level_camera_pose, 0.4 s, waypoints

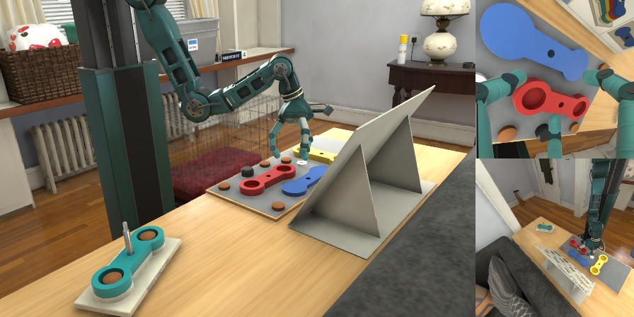R 140 407 1002, -8 86 -50, -68 -41 -60, 80, tips 0 -48 153, 41 24 152, -42 24 152. Base. Camera 490, -2 38 92, 100 5 0
R535602501492586450432459440080t500500500i500500500m500500500 B500500500

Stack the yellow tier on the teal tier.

R557606526499600496433497425080m499500500
